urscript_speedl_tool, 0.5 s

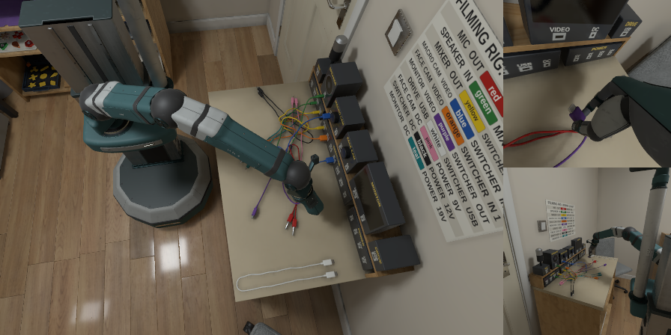R 211 917 261, -6 94 34, 64 29 -71, 6, tips 19 32 124, 15 62 125, 7 45 63. Base. Camera 996, 3 92 38, 100 -4 0

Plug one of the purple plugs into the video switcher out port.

speedl(in_tool([0.100, 0.044, 0.071, -0.44, -0.58, -1.03]), a=5)
rq_move(255)
set_thumb([-0.003, 0.000, 0.000])
set_index([0.000, -0.001, 0.000])
set_middle([0.000, 0.000, 0.000])
set_base([0.000, 0.000, 0.000])
